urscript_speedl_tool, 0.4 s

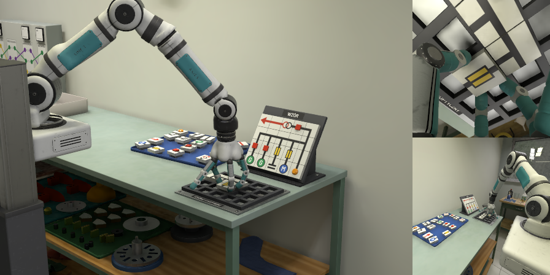R 62 674 1848, 3 100 4, 71 1 -70, 49, tips 0 -33 147, 117 -38 125, 19 26 147, -19 26 146, -117 -38 125. Base. Camera 1574, 0 27 96, 100 1 0

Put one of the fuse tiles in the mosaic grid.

speedl(in_tool([0.000, 0.000, 0.002, 0.00, 0.00, 0.00]), a=5)
rq_move(174)
set_thumb([0.000, -0.025, 0.007])
set_index([0.000, 0.000, 0.000])
set_middle([0.007, 0.015, 0.006])
set_ring([-0.007, 0.013, 0.005])
set_little([0.000, 0.000, 0.000])
set_base([0.000, 0.000, 0.000])
